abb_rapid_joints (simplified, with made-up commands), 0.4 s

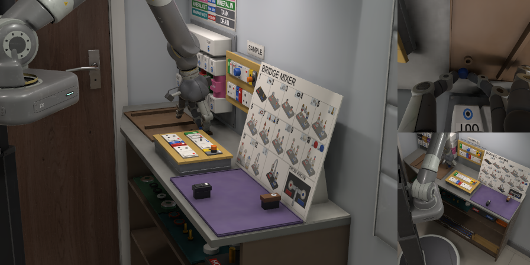R joints -56 52 12 94 -35 26 -57, 347 592 31, 14 22 -97, -74 67 5, 20, tips 0 -24 175, 30 119 162, 0 19 178, -30 120 162. Torso joints 855. Base. Camera 1069 -1284 633, -35 89 -30, 93 36 0
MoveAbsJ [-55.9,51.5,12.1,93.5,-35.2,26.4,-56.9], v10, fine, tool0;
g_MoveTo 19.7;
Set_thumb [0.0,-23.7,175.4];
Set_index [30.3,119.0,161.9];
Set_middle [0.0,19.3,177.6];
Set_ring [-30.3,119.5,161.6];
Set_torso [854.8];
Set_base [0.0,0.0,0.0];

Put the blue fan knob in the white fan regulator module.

MoveAbsJ [-54.1,46.8,14.6,95.6,-34.7,29.7,-59.1], v150, fine, tool0;
g_MoveTo 4.7;
Set_thumb [0.0,-18.8,174.6];
Set_index [30.3,112.8,166.6];
Set_middle [0.0,13.5,175.3];
Set_ring [-30.3,112.4,167.0];
Set_base [-0.2,0.0,0.0];
